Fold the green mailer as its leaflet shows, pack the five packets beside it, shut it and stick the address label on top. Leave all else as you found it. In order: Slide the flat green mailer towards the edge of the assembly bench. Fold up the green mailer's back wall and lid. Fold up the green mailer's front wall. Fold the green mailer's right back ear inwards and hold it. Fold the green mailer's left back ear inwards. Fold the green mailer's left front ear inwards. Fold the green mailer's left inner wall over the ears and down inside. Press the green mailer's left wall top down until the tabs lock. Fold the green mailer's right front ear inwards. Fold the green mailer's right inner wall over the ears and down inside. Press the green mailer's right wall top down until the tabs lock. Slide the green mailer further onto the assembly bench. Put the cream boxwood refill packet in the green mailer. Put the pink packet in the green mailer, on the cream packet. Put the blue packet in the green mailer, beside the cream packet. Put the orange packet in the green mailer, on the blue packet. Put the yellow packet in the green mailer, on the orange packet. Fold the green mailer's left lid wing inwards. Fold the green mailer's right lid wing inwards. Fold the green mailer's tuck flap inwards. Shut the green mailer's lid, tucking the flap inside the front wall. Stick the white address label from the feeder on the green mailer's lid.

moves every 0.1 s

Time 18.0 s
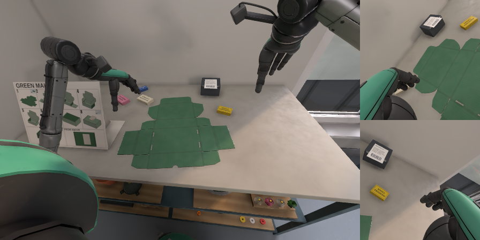C544 R558551343500600501547499588096t515488623i521606624m504606625r487607622l472604602e590539256 L447568352501600501453501412096t515512623i521394624m504394625r487393622l472396602e406583284 E528536

hold
B499500505
B496501518
B493502535
B490503550
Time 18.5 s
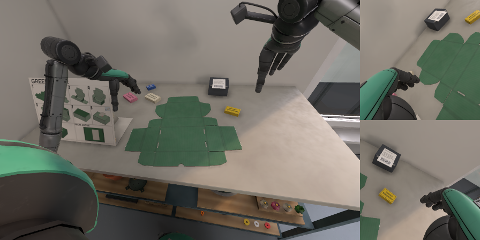C544 R558552343500600501547500588096t515488623i521606624m504606625r487607622l472604602e590539256 L447568352500600501453501412096t515512623i521394624m504394625r487393622l472396602e405583284 E528536

B487503561
B486504567
B486504568
B487503564
R501500500 L501500500 B489502555
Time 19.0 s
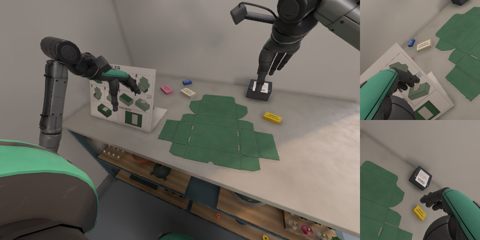C544 R558551343501600501547499588096t515488623i521606624m504606625r487607622l472604602e592539255 L447568352501600501453501412096t515512623i521394624m504394625r487393622l472396602e408583287 E528536

B492502541
B495502523
hold
hold
hold
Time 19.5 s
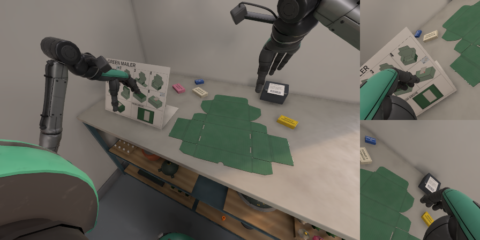C544 R558551343500600501547499588096t515488623i521606624m504606625r487607622l472604602e590539256 L447568352501600501453501412096t515512623i521394624m504394625r487393622l472396602e405583284 E528536

hold
hold
hold
hold
hold
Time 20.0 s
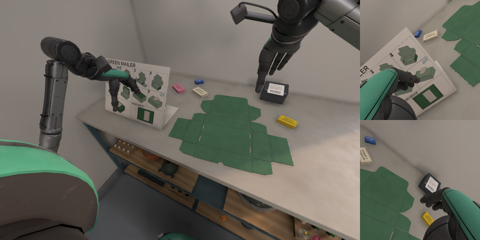C544 R558551343500600501547499588096t515488623i521606624m504606625r487607622l472604602e590539256 L447568352501600501453501412096t515512623i521394624m504394625r487393622l472396602e406583284 E528536

E491504
E467516
E436532
E411545
E404548
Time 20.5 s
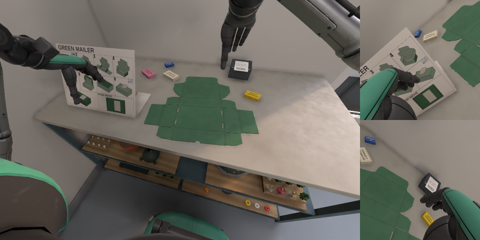C552 R527548356500600501523499597096t515488623i521606624m504606625r487607622l472604602e580536280 L417565337500600501477501403096t515512623i521394624m504394625r487393622l472396602e394580260 E513543

E420540
hold
hold
hold
hold
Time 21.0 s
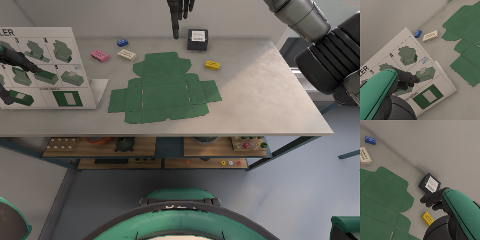C558 R497546361500600501501499600096t515488623i521606624m504606625r487607622l472604602e566534298 L395563317500600501499501400096t515512623i521394624m504394625r487393622l472396602e389578238 E500550

hold
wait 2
R507511502499499499500 L513504506500499501500e493493495
R515525505499498498500 L527510512499499501500e485483491
R523538508498498498500 L541516518498498502500e483478497
R527544510498498498500 L549519523498498502500
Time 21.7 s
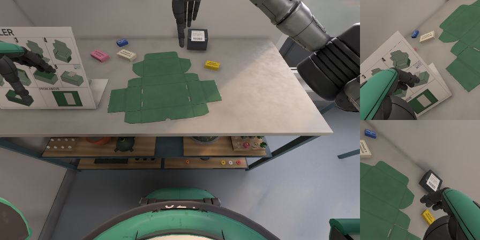C558 R503555363502600499499501600096t515488623i521606624m504606625r487607622l472604602e571538297 L405567322499600499501499400096t515512623i521394624m504394625r487393622l472396602e384572236 E500550

R529549511498497497500 L549524527499498502500
R528550510498497497500 L545529530499497502500
R528549510498497497500 L536535534498496502500
R528548510498497497500 L528539537498496503500
R529549510498497496500e514514491 L521543539498496503500
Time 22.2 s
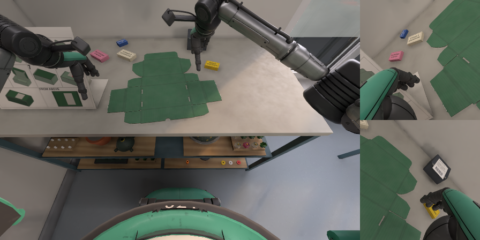C558 R518581368508600495494505600096t515488623i521606624m504606625r487607622l472604602e580549292 L425583337494600494507495400096t515512623i521394624m504394625r487393622l472396602e388571252 E500550

R528549510498497496500e512512491 L516545540498497504500
R529548510498497497500 L513546540497497504500
R527546509498497497500 L512544538498496504500
R523539507498498498500 L511537532499497503500
R516528506499498498500 L508526523499498502500
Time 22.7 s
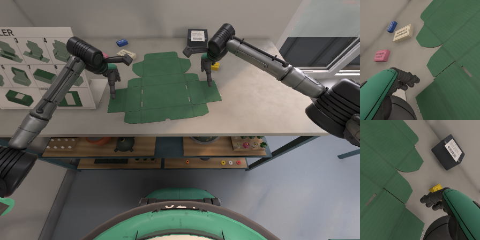C558 R532605373514599491489510599096t515488623i521606624m504606625r487607622l472604602e584556288 L432605357489599488514489401096t515512623i521394624m504394625r487393622l472396602e402577265 E500550

R509514503 L504514512500499501500
hold
hold
L500499500
R500500500
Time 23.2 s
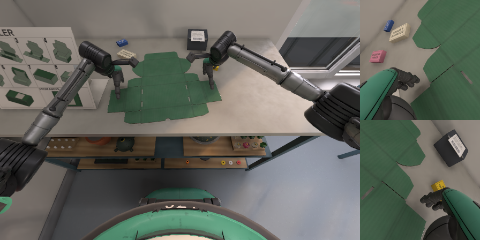C558 R534609374515598491488510599096t515488623i521606624m504606625r487607622l472604602e584557287 L433609360488598488515489402096t515512623i521394624m504394625r487393622l472396602e405577267 E500550

hold
R499507501 L499506501
R497519502 L497518502
R497524502 L497525501
R499519501 L498521500
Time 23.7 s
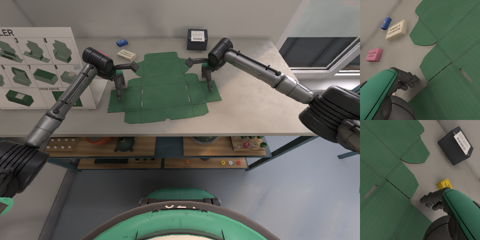C558 R534615374515598491488511599096t515488623i521606624m504606625r487607622l472604602e582559287 L432615361488598488515489402096t515512623i521394624m504394625r487393622l472396602e406579266 E500550

R501512500 L500512500
R501509499
R498506497 L503506498
R494505493 L507504495
R494505488 L510504491
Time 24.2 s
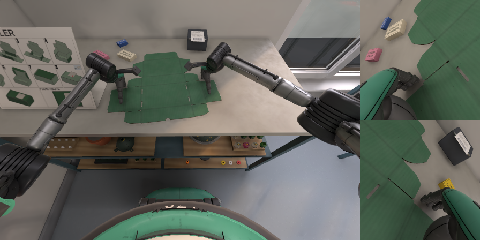C558 R533616374515599494488508599096t515488623i521606624m502608624r487607622l472604602e582561287 L433616360487599490515492401096t515512623i521394624m502391624r487393622l472396602e406580265 E500550

R497505483 L511503488m503502501
R502504478497501500500m504496502 L510503485498501500500m503504502
R507503473497502500500m503494502 L510502481498502500500m503506502
R511503469497503500500m503492503 L511502478497503499500
R512503467497503500500i500498501m501491503 L511502476497503499500i501501501m502508502
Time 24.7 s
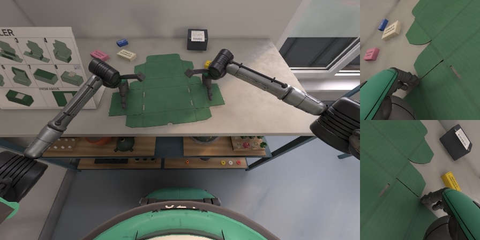C558 R534616363515599494491508599096t515488623i521607624m505611624r487607622l472604602e590562281 L438616352487599490513492401096t515512623i521393624m504390625r487393622l472396602e404582261 E500550

R512502467497503500500m500491503 L511503476498503499500m502508502
R512502467m500491502 L511503476498503500500
R511502467497503499500m500491501 L510502476497503500500m501507501
R511501468497503500500m500493500 L511502476497503500500m501507501
R511501468497503500500i501500500m499494500 L511502477498503499500
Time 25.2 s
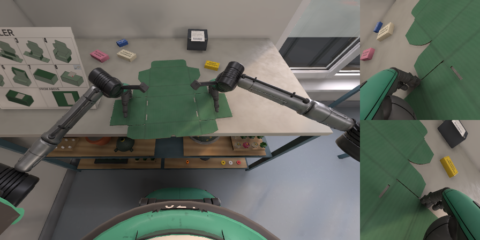C558 R539616347514599492495508600096t515488623i521605624m505604626r487607622l472604602e601563272 L444616341486599491508492401096t515512623i521396625m505395626r487393622l472396602e401583254 E500550

R512501468498503500500m499497500 L511502476498503499500
R511500468498503499500 L511502476i500498499m500503501
R511500468498503500500m499500500 L511502476497502500500
R510500471m500501500 L510502478498503500500
R508500476499502500500m500502500 L508502482498503500500m500502500
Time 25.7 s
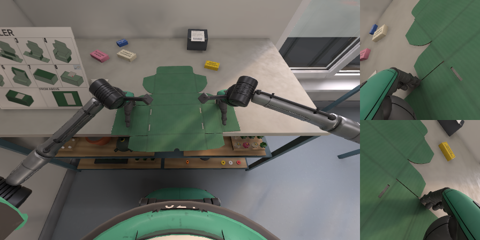C558 R544616331513599491500509600096t515488623i522606624m504602626r487607622l472604602e610561263 L449616329486599491503491400096t515512623i521397625m504396626r487393622l472396602e398584248 E500550

R506500482i499500500m500502500 L506502486i501496499
R504500488m500502500 L504502490i501495498m500501500
R503500493m500502500 L503502493
R502501497499501500500m500502500 Lm501500501
R500501499
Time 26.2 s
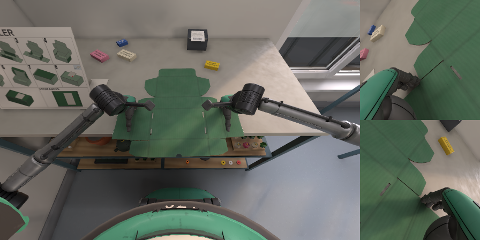C558 R547616325514599490501510600096t515488623i521607624m504606625r487607622l472604602e612560259 L451616325486599491502491400096t515512623i521395624m504394625r487393622l472396602e398584246 E500550

Ri500498501
Rm500501500 Li500496498m501501500
R502499502 L499501501
R505497506 L495498505
R506489508 L493489507499501500500m501501500
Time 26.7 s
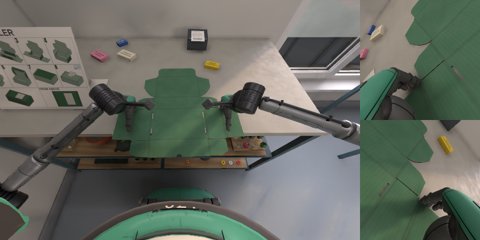C558 R547615326514599490502510599096t515488623i521605625m504607625r487607622l472604602e613559259 L450616326486599490502490400096t515512623i521395625m504395625r487393622l472396602e398584247 E500550

R505476507 L495476506i500498499
R502474503i500501500 L497474502i500499500m500499500
R501485500 L499485500
Ri500501500
Ri500501500 Lm499499500
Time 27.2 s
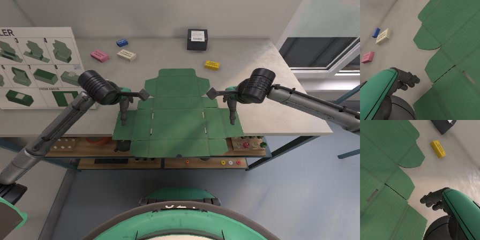C558 R549607327513599490502510599096t515488623i521605624m504607625r487607622l472604602e613557260 L448608327486598490501490401096t515512623i521395624m505394626r487393622l472396602e397582250 E500550

hold
Rt505503501i501503499
Rt533524502i501511495m500508499r500503499
Rt557554489i503525486m500519495r499512496l498504497
Rt554580469i505531478m500533487r497525488l494507495
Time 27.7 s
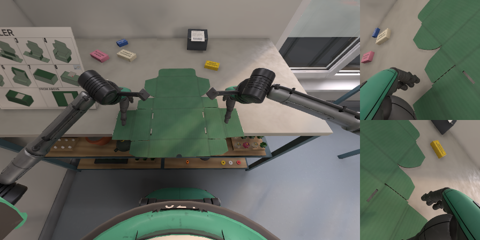C558 R549607327514599490502510599092t547508625i522615620m504615624r487611620l472605602e613557260 L448608327486598490501490401096t515512623i521395624m504394626r487393622l472396602e397582249 E500550

Rt517589453i505530475m500534483r496528483l491513489
Rt488567461i503516485m501525483l490516486
Rt479537477r498510492l493511489
Rt487513492i500503497m500506493r499508492l496506493
Rt492505499i500501498r499506493l499503496
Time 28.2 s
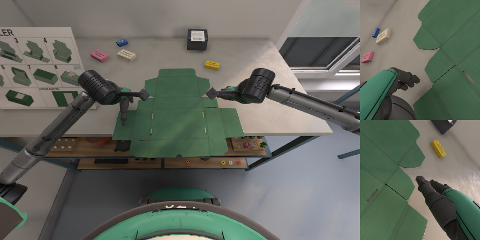C558 R549607327513599490502510599031t560601575i526643598m505651604r483640602l461618591e613557260 L448608327486598490501490401096t515512623i521395624m504394626r487393622l472396602e397582249 E500550

Rm500502498l500502498 Lt505497501i500497499
Ri500500499l499505494 Lt533476502i501489495m500492499r500497499
Rt498501499i500500499l499504495 Lt557446489i503475486m500481495r499488496l498496497
Lt554420469i505469478m501467487r497475488l494493495
Ri500501499r500500501 Lt517411453i505470475m501463480r496472484l491487489
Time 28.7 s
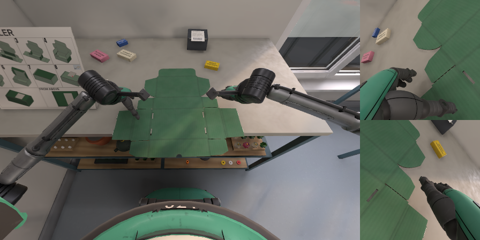C558 R549607327514599490502510599028t555604575i526639602m504653602r482644597l461621588e613557260 L448608327486598490501490401077t571465615i524373613m504374621r486381617l470394601e397582249 E500550

Ri501504495 Lt488433461i503485485m501473482r497480486l490484486
Lt479463477i501493492r498489491l493489489
Lt487486491m500496495r499494493l496494493
Lt492495499r499494493l499497496
R502501504501497501500r500500499 L500500496500504499500i500499499r499496495l500498498
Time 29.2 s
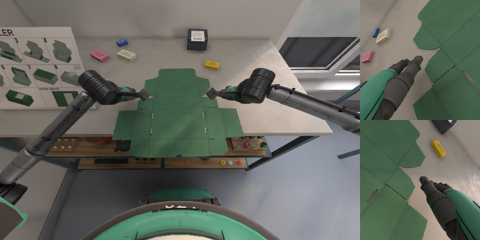C558 R549607327514599490502510599028t555604574i527641601m504653602r483644598l461621588e613557260 L448608327486598490501490401031t559398575i526357598m505347602r483358600l461382591e397582249 E500550

R505503511503491503500 L501501490500511498500t497499500l499495494
R509505518505485505500 L502502482500519496500t499499499l499496495
R512507524507479508500r500501500 L502503476501525495500
R515508527508476509500 L502504472501528494500
R516509529509476510500 L502505471501530494500
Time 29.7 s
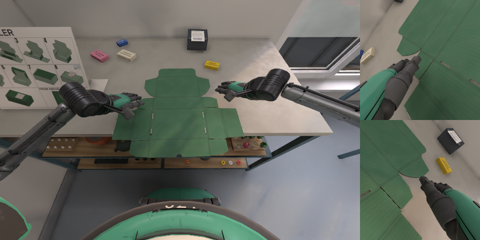C558 R553611337506600501472501596028t555604574i527641601m505653602r482645597l461621588e618553254 L449609318489599495467492406030t556396574i526356597m505347602r482355597l461379588e386574238 E500550

R515509529509476510500 L502504472501530494500
R515508528509477509500 L502504474501528494500
R515507527509478509500 L503504476501527494500
R515507527508480509500 L504504478500525494500
R514507527508481508500 L505504479500524495500
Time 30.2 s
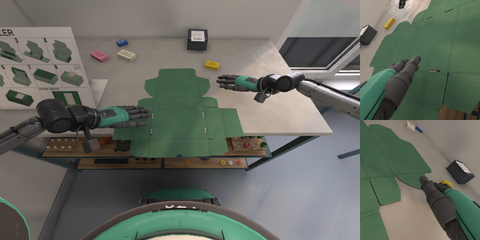C558 R560615352487598514438481576028t555604574i527641601m505653602r482645598l461621588e618553255 L451612304498600501425499434030t556396574i526356597m505347602r482355597l461380588e375555229 E500550

R514510527508480508500 L511507476500525495500
R513514525508479508500 L519510471500526495500
R508520517506485506500 L532513467500524497500
R503524508 L544515466500521498500
R501518501501499500500 L543513471500517498500
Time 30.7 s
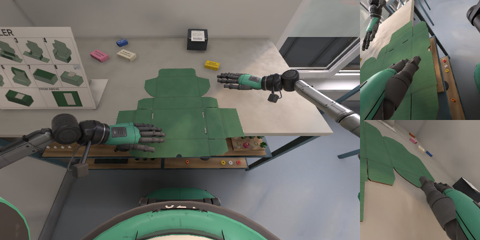C558 R565623362472594518422467554028t555604574i527641601m505653602r482645598l461621588e607565263 L464617289504600501404504472030t556396574i526356597m505347602r482355597l461380588e376559229 E500550

R501507500 L534510479500513499500
L519506489500508499500
R500500500 L507502496
hold
hold
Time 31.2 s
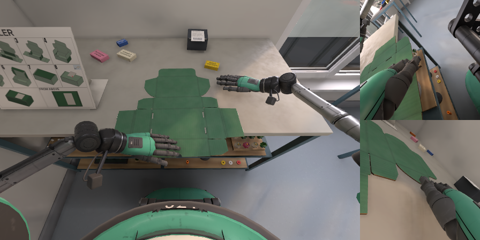C558 R565625362472594518422467553028t555604574i527641601m505653602r482645598l461621588e606566263 L473620283506600501401506485030t556396574i526356597m505347602r482355597l461380588e381568230 E500550

L500509500503499500500
L501519501507499501500
L500525501513499501500
L499525503518499501500
L499525503520500501500
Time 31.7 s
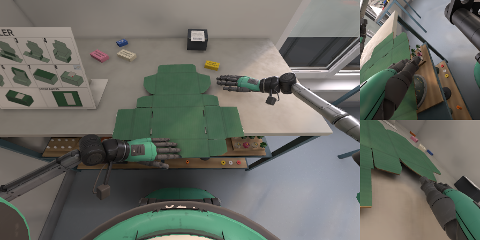C558 R565625362472594518422467554028t555604574i527641601m505653602r482645598l461621588e606566263 L473629285505598517402508484030t556396574i526356597m505345600r482355597l461380588e381569225 E500550

R498500500 L500521503519500501500
R490501502501497501500 L500512502512500501500m499502502
R480501503501494502500l500499500 Lm500502503
R469502506501492503500
R462503507502490503500
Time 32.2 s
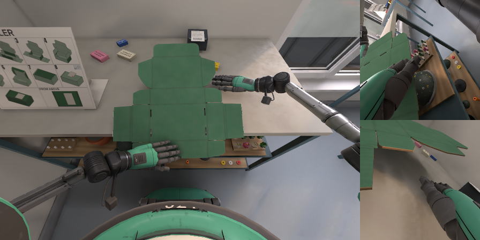C558 R557626364469593517420464548028t555604574i527641601m505653602r482645598l461619590e602568267 L474634287504594535402510486030t556396574i526356597m505346601r482355597l461380588e382570220 E500550

R459503506502489504500l499504495
R459502504502490504500
R459502502501490503500l499504495
R460503500501490502500
R467502499501492502500 Lm499501502
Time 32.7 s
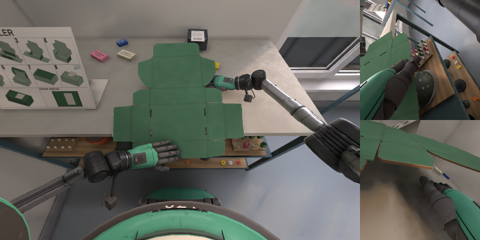C558 R536627366460591513414458531028t555604574i527641600m505653602r482645598l461620588e588572276 L474634287504594535402510486030t556396574i526356597m505346602r482355597l461380588e382570220 E500550

R476501499501495502500 L500499499499500500500
R488500499 L501492496492498500500m499501501
R496499499500499500500 L501484495486496499500m499501501
L501477498484497499500m499501501
L500474503485498499500m499502501
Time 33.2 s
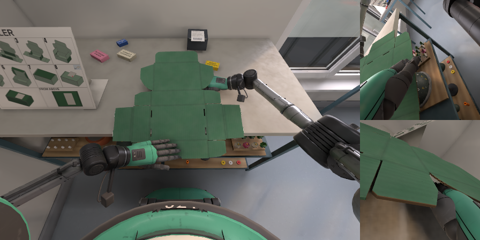C558 R529627365458590512414457526028t555604574i527641600m505653602r482645598l461620588e584573278 L474630285505597523402509482030t556396574i526356597m504347602r482355597l461380588e381569223 E500550

L500477512488495498500m500500499
L500483521492490497500
L501486530494484496500
L501488535494480495500
L504497531497479494500e518523499
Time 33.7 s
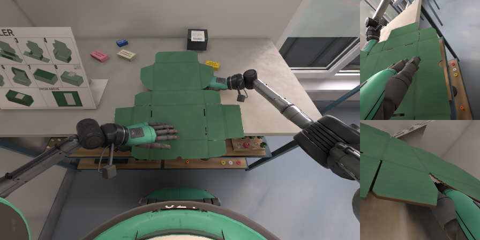C558 R529627365458590512414457526028t555604574i527641600m505653602r482645598l461620588e584573278 L474620296509599505409510460030t556396574i526356597m504347602r482355597l461379588e385574229 E500550

L508507523501479495500
L509511515503482496500
L507509509504487497500
L504506504503493499500m501501501
hold
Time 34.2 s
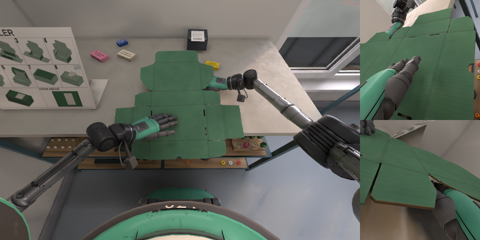C558 R529627365458590512414457526028t555604574i527641600m505653602r482645598l461621588e584573278 L478623304514598511424518437030t556396574i526356597m505347601r483355597l461379588e393583224 E500550

hold
Lm499501502r499501501
L500502500
L500508500
L500514500m498501501
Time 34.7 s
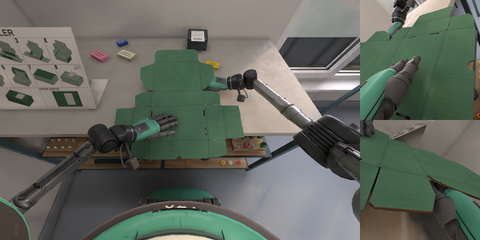C558 R529627365458590512414457526029t555604574i527641600m505653602r482645598l461621588e584573278 L478625305514598512424519437030t556396574i526356597m505345601r482354596l461379588e394583224 E500550

L499517500
L499515499r500502503
R500499501 L499511499r500503504
L500509499m499504506
L500510499i501500500l499498497
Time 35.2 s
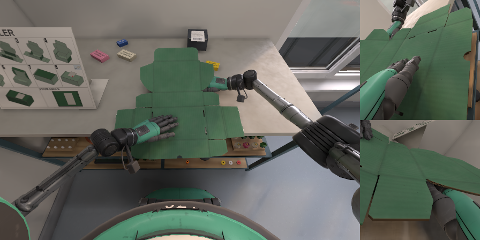C558 R529628365458590512414457526029t555604574i527641600m505653602r482645598l460621588e584573278 L478628305516598515425522438032t556396574i526356596m504342596r482352593l460379588e394584223 E500550

L500511499m500506507r501505506l499498496
Lm500508510r501505507
Rt499501500 Li501502502m500509510r501506507l500498496
Lm500509511l500500499
Rt500501500 Lm500510511
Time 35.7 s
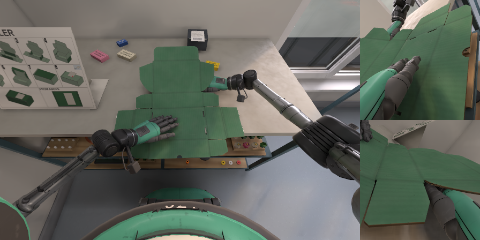C558 R529628365458590512414457526028t555604575i527641600m505653602r482645598l460621588e584573278 L478629305516598515425522438032t556396574i527356596m504343598r482353595l461380588e394584222 E500550

L499508498i500502502m501510511r501506507l500501500
Rt501500500 L499510498r502507508l500497496
L499511498i500502502m501510511
Rt501500500 L499511498m501511511l499496495
Rt499500500l500499500 L498511497i500503503m501511512
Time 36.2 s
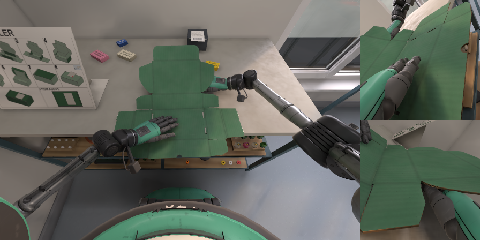C558 R529628365458590512414457526029t556604575i527641600m505653602r482645598l460621588e584573278 L478629305517597515425523438031t556396574i527356596m504345599r482355597l461379588e394584222 E500550

R498494500503495499500 L498512497
R493485499509485497500t501500500e497489510 L498513497i500503504m501512512
R488477496511477493500l499504495 L498513497i500503504m500513513
R484475490508474489500t502500499 L498513497m500513514
R483478483504475486500t502500499 L498514497
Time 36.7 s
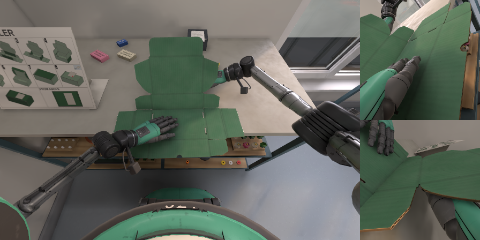C558 R524619363465593511406466491028t553604576i527641600m505653602r482645598l460620589e582567283 L478630306518597517425524438031t556396574i527356595m504344599r482354597l460379588e394584222 E500550

R485482476501478485500t504500498 Li500504505m500514514r502507507
R491490471500484487500 L498514496
R497501467501491490500 L498515496m500515515
R502511466503499494500t505499498i500502497 Li499505505m500516516
R506518467503508497500t505498499i500500499e538507471 Lr502508508
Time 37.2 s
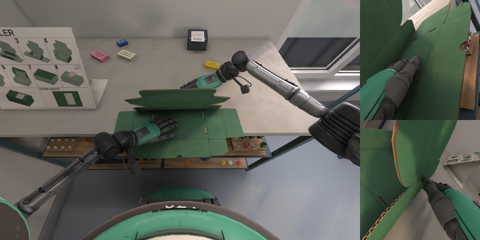C558 R522618347481598509405484475027t553606573i527641600m505653602r482645598l460621588e589565281 L479630306519597517426526438032t556396574i527355595m504344599r482354596l460379588e394584222 E500550

R507517475502511499500t507497500 Li499505506m501517517
R504510487t506497501i500500499 L498515497i500506507m501518517
R501504497500502501500t505498501i500504495 Lm501518518
Rt507497502 Lm501519518r502508508
R499502506499498500500t508496502 Lr502508508
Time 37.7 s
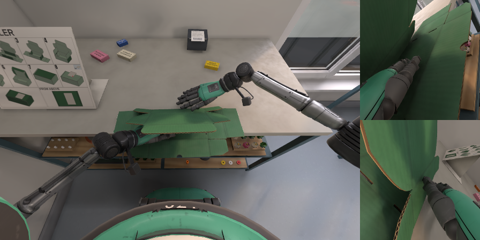C558 R523621342481598510403483484025t551606573i526640601m505653602r483645598l460621588e597566274 L479630306519596518426526438031t556396574i527356596m504345600r482355597l460379588e394584222 E500550

R497498518494494500500t509496502 Lr502508509
R502495529491494500500t511494502 Lm501520518r502509509
R515494534492498499500 Li499506507r502508509
R530496531495504497500 Lm501520518r502508508
R541497524498508496500t505497500 Lm500520518
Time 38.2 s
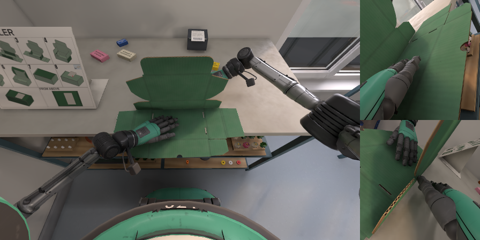C558 R529619353482598497403482482031t560601575i526640601m505653602r482645598l460621588e585562285 L479630306519596518426527438030t556396574i527356597m505345601r483355598l460379588e394584222 E500550

R546498517500511495500t503499500 Li499505505m500521518
R548499509501513494500t501500500e527491489
R548498502501514492500t499502500 Lm501521518r502507507
R548496496500514491500t500501499 Li499505506
R543496493499512492500t498502499 Lm501521518
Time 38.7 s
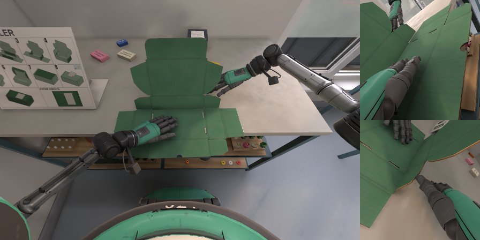C558 R557617356495600500400495507031t562601574i526640601m505653602r482645598l460621588e597558279 L479630306519596518426526438030t556396574i527356597m504346601r482356598l460379588e394584222 E500550

R534497493500509494500t495502500l500499500 Lm501521519
R522498496500506496500t494502500 Li499506506r502506506
R510499499 Li499507506l500501500
Rt498501500l499504495 Lm501522519
Li500505505
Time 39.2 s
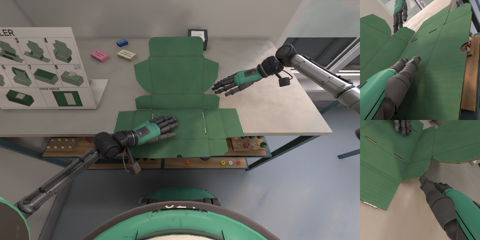C558 R565616354499600501401499515029t556604574i526641601m505653602r482645598l461618591e604556274 L479630306519596518426526438030t556396574i527357597m504346601r482356598l461381590e394584222 E500550

Li500506506r502505506l499496495
R500501501 Li499506506
Li499506506m501523519
R500502502 Lr502505505
Lr502506506
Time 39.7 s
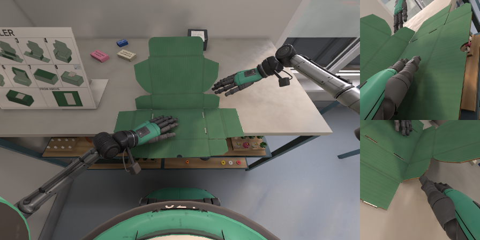C558 R565616354499600500401499515028t556604574i526641601m505653602r482645598l460620588e604557274 L479630306519596518426527438030t556396574i527357597m504346601r482356598l460379588e394584222 E500550

Li499506506m501523519r502504505l500498497
Lm501523520r502505505
Li499506507r502504504
R499501500500500499500 Lr502507507
R497501489499500496500 Lm501524520r502504504
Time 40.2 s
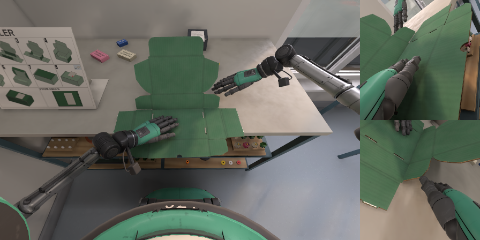C558 R564616354500600500401500515028t556604574i526641601m505653602r482645598l460620588e604557274 L479630306519596518426527438030t556396574i527357597m504346601r482356598l461380588e394584222 E500550

R495500476499500493500 Li499505506
R494495470498501490500
R495488470498502487500 Li499505505
R495483473498503486500i501503496e515482489 Li500504504
R493481474499504485500i502503495 Lm501525520
